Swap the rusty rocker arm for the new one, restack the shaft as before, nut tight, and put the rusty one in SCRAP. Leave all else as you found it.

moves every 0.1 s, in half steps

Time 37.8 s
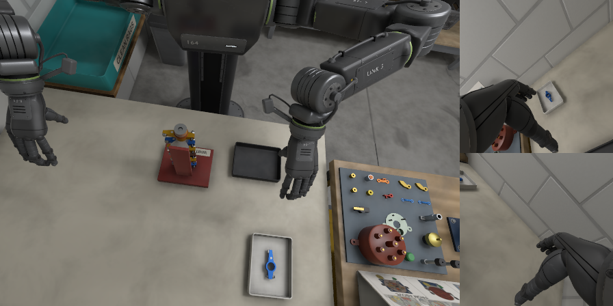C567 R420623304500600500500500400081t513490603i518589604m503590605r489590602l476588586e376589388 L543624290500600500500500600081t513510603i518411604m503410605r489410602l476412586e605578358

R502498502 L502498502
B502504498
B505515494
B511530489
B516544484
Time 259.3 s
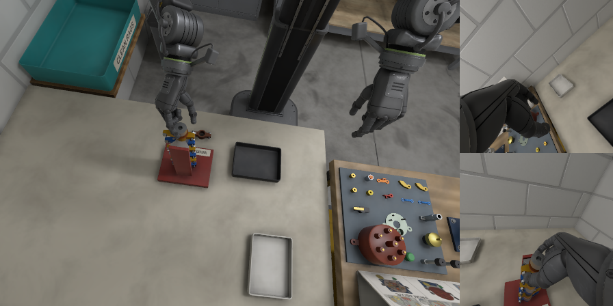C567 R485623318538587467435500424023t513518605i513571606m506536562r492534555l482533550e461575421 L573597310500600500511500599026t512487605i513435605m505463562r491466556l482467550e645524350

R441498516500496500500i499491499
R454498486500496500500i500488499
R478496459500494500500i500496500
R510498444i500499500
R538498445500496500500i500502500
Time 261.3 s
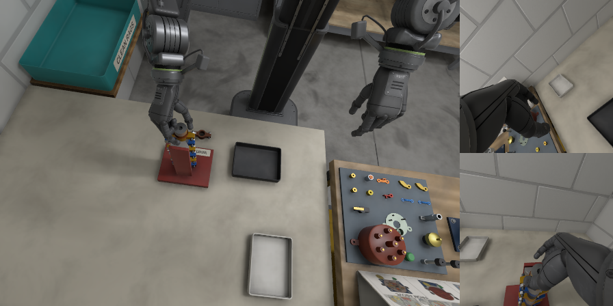C567 R486623311542587473445500416021t512516604i512562605m506536563r492534555l482533550e463576416 L573597310500600500511500599026t512487605i513435605m505463562r491466556l482467550e645524350

R522500547t503505500
R488498558500496500500t500501500
R462496553500496500500t499499500
R445498530500494500500t499499500
R440498506i499491499
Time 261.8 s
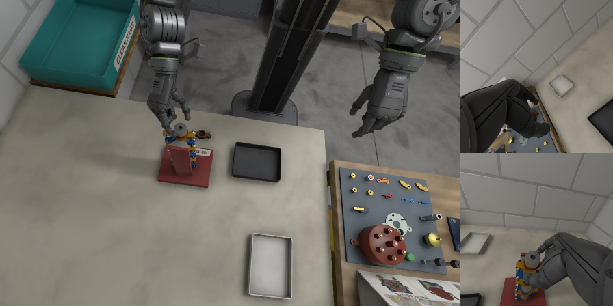C567 R484623318542587474447500415023t513518604i513570606m506536563r492534555l482533550e460571423 L573597310500600500511500599026t512487605i513435605m505463562r491466556l482467550e645524350

R459498478500496500500i500488499
R486498455500496500500i500495500
R520498447500494500500i500499500
R546500454i500502500
R561498476500496500500
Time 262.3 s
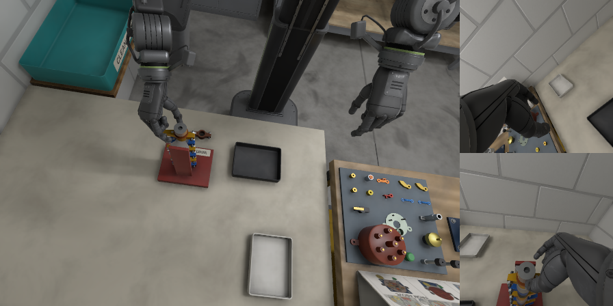C567 R481623312544587476451501413027t506509604i513561605m506536563r492534555l482533550e462574418 L573597310500600500511500599026t512487605i513435605m505463562r491466556l482467550e645524350

R566500498500496500500t507507500
R547500524t507511500
R518500549500496500500t503505500
R484496557498496500500t500501500
R458496550498494500500t499499500
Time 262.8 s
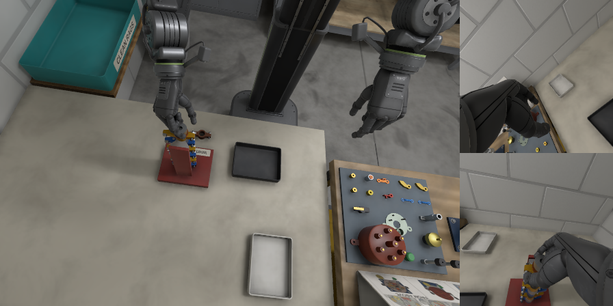C567 R487623317544587476453500412021t513518604i513567605m506536563r492534555l482533550e461574420 L573597310500600500511500599026t512487605i513435605m505463562r491466556l482467550e645524350

R443498526
R440498500500496500500i499491500
R461498475500496500500i500488500
R488496454500496500500i500495500
R522498449500496500500i500499500
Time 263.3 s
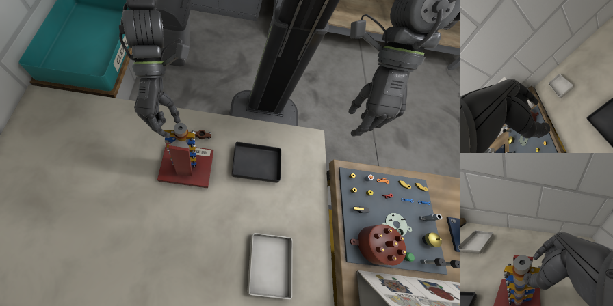C567 R478623315545586478456500410018t513517604i513560605m506536563r492534555l482533550e461572420 L573597310500600500511500599026t512487605i513435605m505463562r491466556l482467550e645524350

R546498456500496502500i500501500
R545498472
Rt508507501i500501500
R516502489500500500500t509513500
Rt506514500
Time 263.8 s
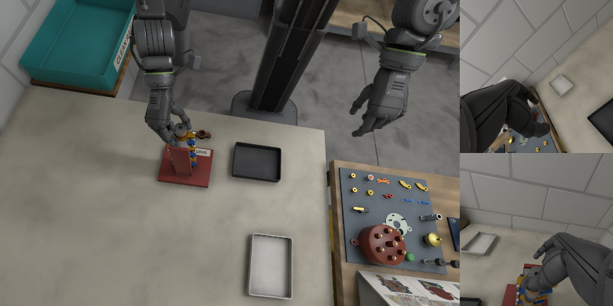C567 R485623310545587479458500409025t514511605i513561605m506536563r492534555l482533550e463577415 L574597310500600500511500599026t512487605i513435605m505463562r491466556l482467550e645524350

Rt504514499
Rt501512499
Rt499511498
R504496506t497509498
R520498513t496508498
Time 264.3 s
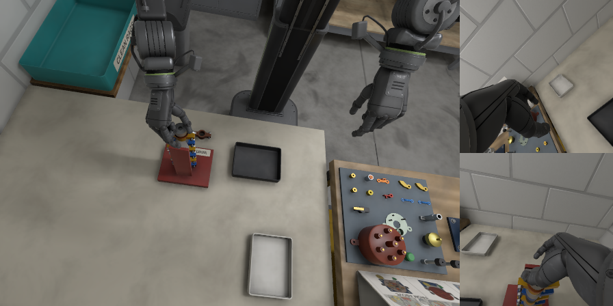C567 R485623310546587479458500409017t518519604i513561605m506536563r492534555l482533550e464577415 L573597310500600500511500599026t512487605i513435605m505463562r491466556l482467550e645524350

R531498527500498500500t495507499e491486514
R524498543500496500500t495505499
R506498554500494500500t497498500
R476498553500494500500t499493501
R454498540500494500500t500493501
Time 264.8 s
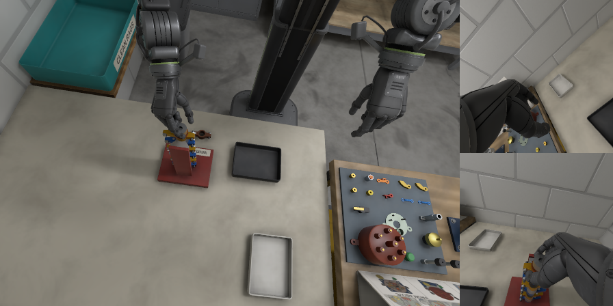C567 R487623317546587480460500408016t512522604i513565606m506536563r492534555l482533550e461572420 L573597310500600500511500599026t512487605i513435605m505463562r491466556l482467550e645524350

R441498514500496500500
R444498492500496500500i499490499
R467498469500496500500t500499500i499489499
R498498454500496500500i500496499
R532498451500496500500i500501500
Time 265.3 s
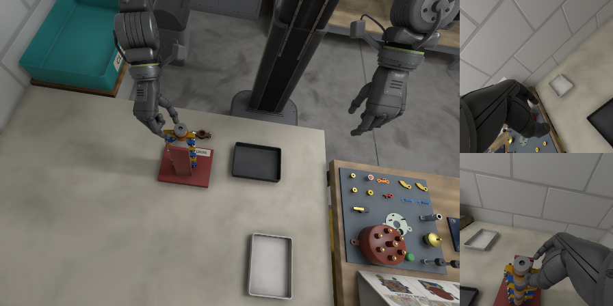C567 R478623315547586482463500407018t512518604i512560605m506536563r492534555l482533550e461573419 L573597310500600500511500599026t512487605i513435605m505463562r491466556l482467550e645524350

R555498464500496502500
R566498490500496502500t503502500
R564500514498496500500t509508500
R537500535498496500500t508511500
R504500550500496500500t503504500
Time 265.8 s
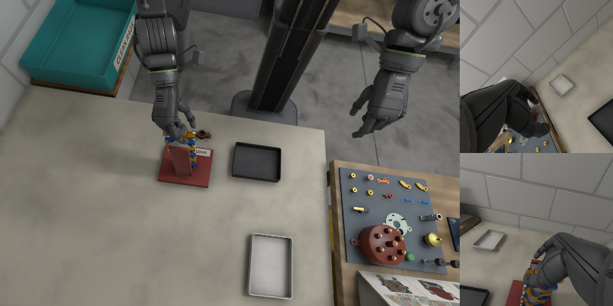C567 R488624314547587483466500406018t514518604i513562605m506536563r492534555l482533550e462575416 L574598309500600500511500599026t512487605i513435605m505463562r491466556l482467550e645524350

R470498551500496500500t499500500
R449498538500494500500
R440498510
R444498486500496500500i499490499
R471498465500496500500i500489499
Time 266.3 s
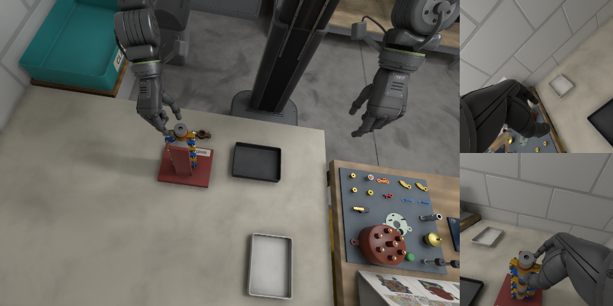C567 R479624317548587485469500405019t513517604i513562605m506536563r492534555l482533550e461571421 L573597310500600500511500599026t512487605i513435605m505463562r491466556l482467550e645524350

R504498452500496500500i500497500
R538498453500496500500
R557498470500496500500i500502500
R566498496500496500500i500501500
R561500518498496500500t509508501
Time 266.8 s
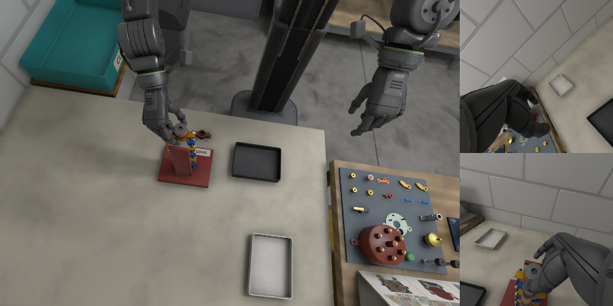C567 R485623312548587487473501404025t510511604i513561605m506536563r492534555l482533550e463576414 L573597310500600500511500599026t512487605i513435605m505463562r491466556l482467550e645524350

R535500537498496500500t508511500
R502498550500496500500t503504500
R466498549500496500500t500501500
R445498534500494500500t498499500
R438498506
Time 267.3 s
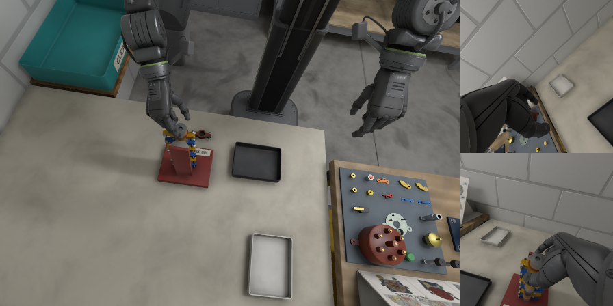C567 R483624318549587488476500403023t513518604i514571606m506536563r492534555l482533550e461572420 L574597310500600500511500599026t512487605i513435605m505463562r491466556l482467550e645524350

R447500482500496500500i499491499
R475498463500496500500i499489499e516520455
R508498452500496500500i500497500
R540498457500496502500
R559498474500496502500i500502500
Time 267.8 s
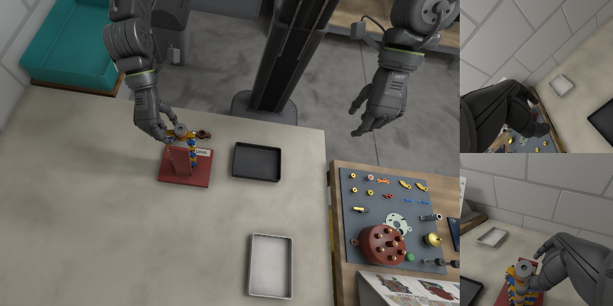C567 R480623312549587490479500402023t507513604i513561605m506536563r492534555l482533550e463575414 L573597310500600500511500599026t512487605i513435605m505463562r491466556l482467550e645524350

R566498500500496500500i500501500
R561500522500496500500t509508501
R533500539498496500500t508511500
R498500552500496500500t503504500
R462498547498494500500t500501500
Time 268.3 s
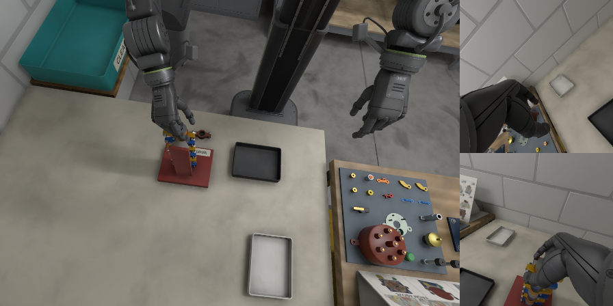C567 R488624315549587491481500402018t514518604i513562605m506536563r492534555l482533550e462574417 L574598309500600500511500599026t512487605i513435605m505463562r491466556l482467550e645524350

R443498530t499499500
R438498500500496500500
R447498478502496500500t499499500i499491499
R478496459500496500500i499489499
R512498452500494500500i500497500
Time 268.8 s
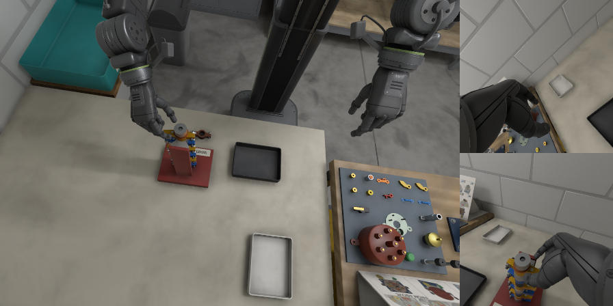C567 R478624315550586493485500401019t513517605i512560605m506536563r492534555l482533550e463575416 L573597310500600500511500599026t512487605i513435605m505463562r491466556l482467550e645524350

R546498460
R563498478500496502500i500501500
R568498507500496500500i500501500
R555500522t508508500
R515500525t508511500
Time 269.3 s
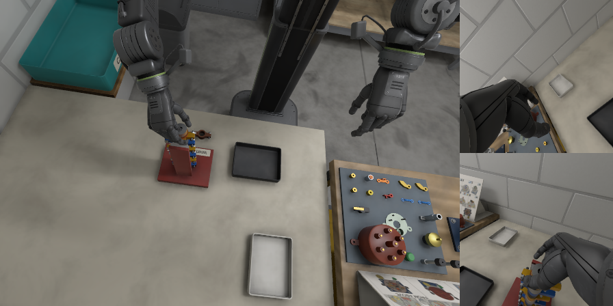C567 R488624313550587495488500401021t512516604i513561605m506536563r492534555l482533550e464577412 L573597310500600500511500599026t512487605i513435605m505463562r491466556l482467550e645524350

R479498521t502504500
R467498515t500501500
R476498509t499499500
Rt499499500
hold
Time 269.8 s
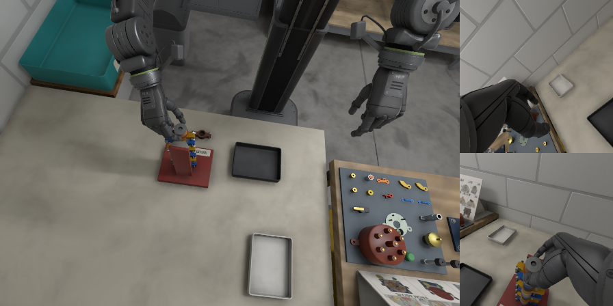C567 R483624315550586494488500401019t513517604i513561605m506536563r492534555l482533550e463576415 L573597310500600500511500599026t512487605i513435605m505463562r491466556l482467550e645524350

hold
hold
hold
hold
hold
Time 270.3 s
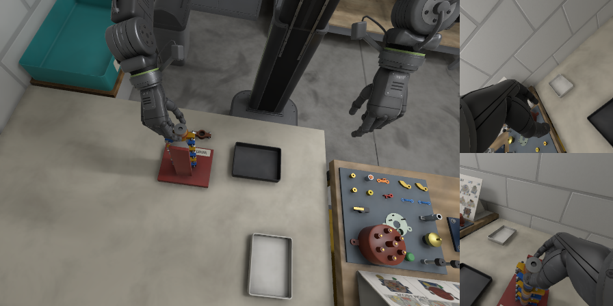C567 R483624315550586494488500401019t513517604i513561605m506536563r492534555l482533550e463576415 L573597310500600500511500599026t512487605i513435605m505463562r491466556l482467550e645524350

R524498501498498502500e500496494
R542498502
R535498517
R507498534
R471498537
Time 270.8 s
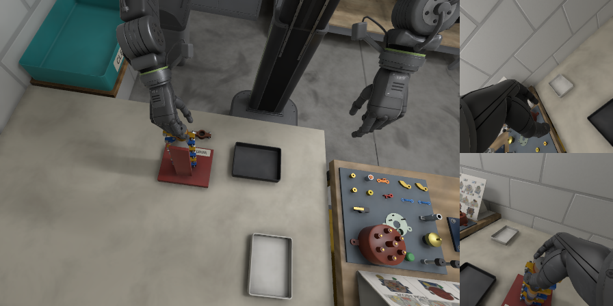C567 R487624316549587494489499401019t513517604i513561605m506536563r492534555l482533550e462574416 L573597310500600500511500599026t512487605i513435605m505463562r491466556l482467550e645524350

R447498526
R438498500
R443498480i499490499
R471498463i500488499
R506498454i500496500
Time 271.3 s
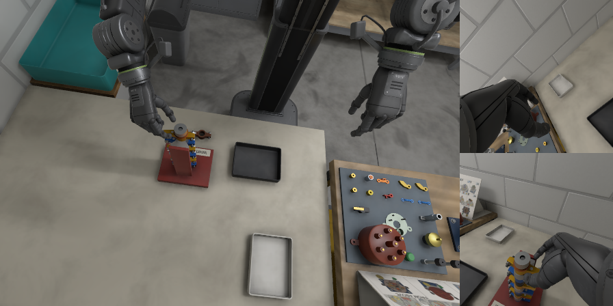C567 R477624315550587494489499401018t513517604i513560605m506536563r492534555l482533550e463575416 L573597310500600500511500599026t512487605i513435605m505463562r491466556l482467550e645524350

R540498459i500501500
R561498474
R566498502
R563500526t507506500
R534500541t509511500
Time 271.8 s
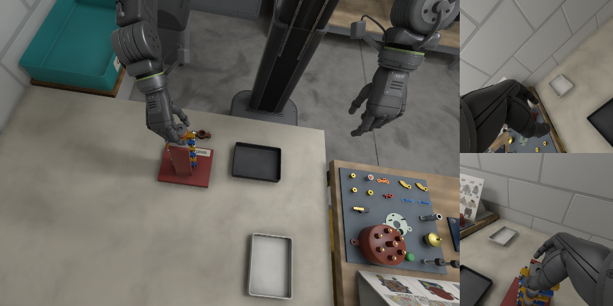C567 R487624313549587494489500401021t512515604i513562605m506536563r492534555l482533550e464577412 L573597310500600500511500599026t512487605i513435605m505463562r491466556l482467550e645524350

R502500550t504506500
R466498545t500501500
R445498530
R438498502
R443498480t499499500i498491499
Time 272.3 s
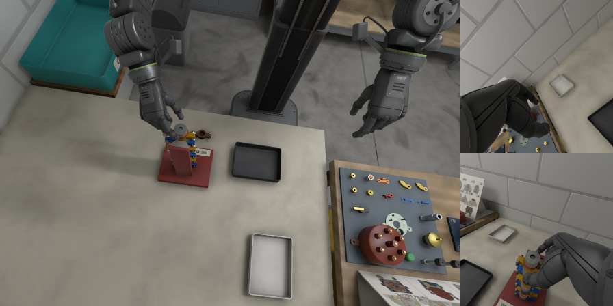C567 R480624318549587494489500401022t513518604i513567605m506536563r492534555l482533550e462574418 L574597310500600500511500599026t512487605i513435605m505463562r491466556l482467550e645524350

R473498463i499488499
R506498454i500496500
R542498460i501500500e516510455
R561498476
R566498502i500501500
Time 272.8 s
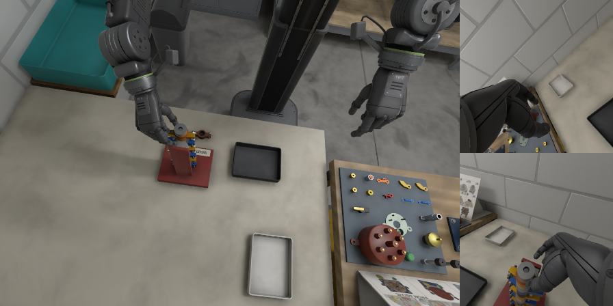C567 R482624311549587495489500401027t505509604i513561605m506536563r492534555l482533550e464576411 L573597310500600500511500599026t512487605i513435605m505463562r491466556l482467550e645524350

R561500526t508506500
R534500541t509511500
R502500550t504506500
R466498545t500501500
R445498530
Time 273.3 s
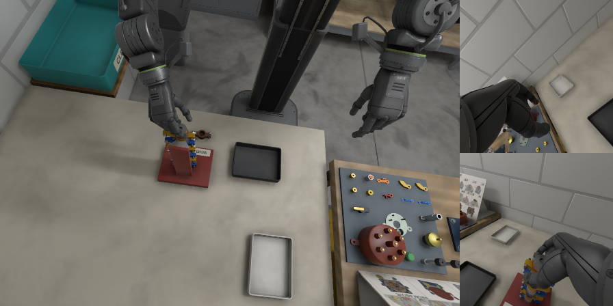C567 R486624318549587494489499401021t514518604i514567606m506536563r492534555l482533550e462573417 L574597310500600500511500599026t512487605i513435605m505463562r491466556l482467550e645524350

R438498504
R445498482t499499500i499491499
R483498479i499488499
R523498481i500496500
R538498489i500500501
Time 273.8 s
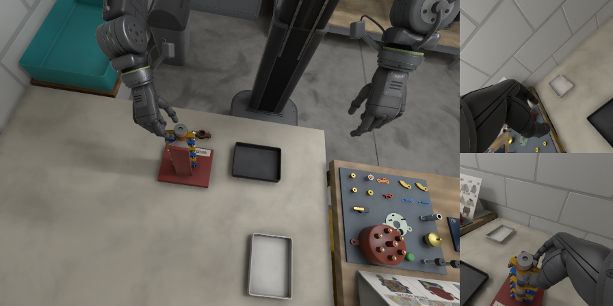C567 R480624316550587494489500401019t513517604i512560605m506536563r492534555l482533550e463575415 L573597310500600500511500599026t512487605i513435605m505463562r491466556l482467550e645524350

R532498495
Ri500501500
R508498502
hold
hold
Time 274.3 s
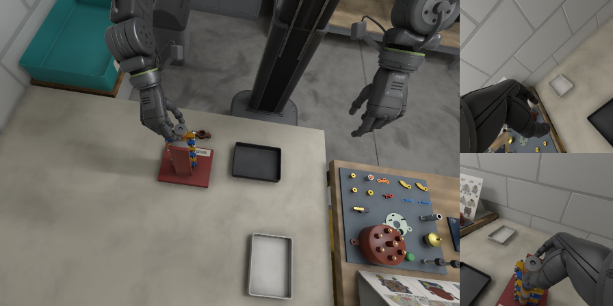C567 R483624315549587494489500401019t513517604i513561605m506536563r492534555l482533550e463575415 L573597310500600500511500599026t512487605i513435605m505463562r491466556l482467550e645524350

hold
hold
Rt500505500i500495500
R502498502500502500500
R502498504500512500500i500495500
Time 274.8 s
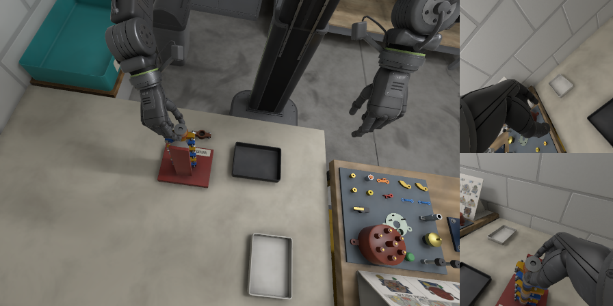C567 R483624315549587494489500401016t513519604i513559606m506536563r492534555l482533550e463575415 L573597310500600500511500599026t512487605i513435605m505463562r491466556l482467550e645524350

R502498504500524500500t500502500
R504498504500536500500t500508498i501491498m500500498r500500499l500500499
R504498506500542500500t501514497i502485496m500500497r500500497l500500498
R506498506500544500500t502516496i503484495
R506498506500546498500t502517496i502483495m500500497l501500498
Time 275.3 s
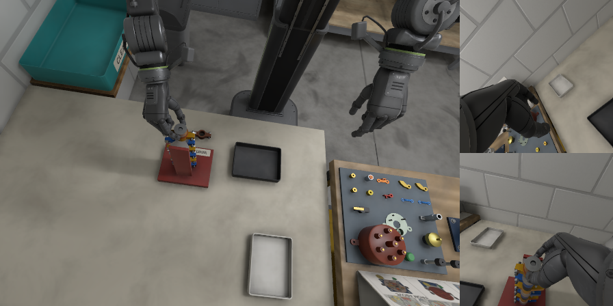C567 R483625315546587483465500406013t511521604i514558606m506537560r492534553l482533548e461572418 L573597310500600500511500599026t512487605i513435605m505463562r491466556l482467550e645524350

R506498506500546498500t504516496m500500497r500500498l501501498
R506498504500546498500r500500498
R506498504500546500500m500500497r500500498l500500498
R504498504498546500500
R504498504498544500500t507516496m500500497r500500498l500500498
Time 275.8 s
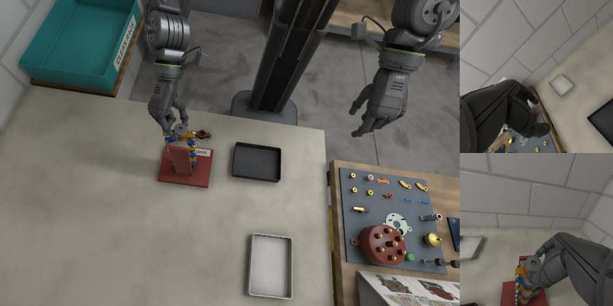C567 R483624315540587471440501420013t509522604i513558606m506537556r492534550l482533545e461573420 L573597310500600500511500599026t512487605i513435605m505463562r491466556l482467550e645524350

R504496504498538500500
R502496504498526500500
Rt510515496m500501499r499501499l500501499
hold
R504498500
